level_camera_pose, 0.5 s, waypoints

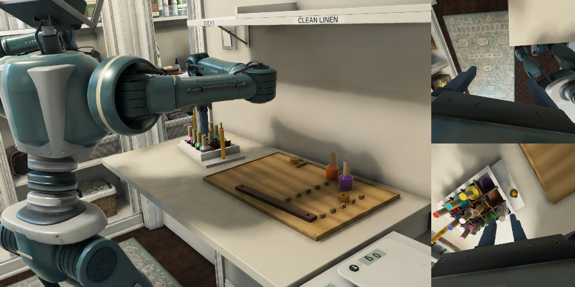R -63 368 1265, 0 100 2, 15 2 -99, 30. L -495 252 1371, 0 100 0, 30 0 -95, 110. Base. Camera 483, -2 32 95, 100 8 0
R484592566500600502515502401030 L376563593500600500530500405110 B500500500

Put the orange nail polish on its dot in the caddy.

R514576547500600501498501400034
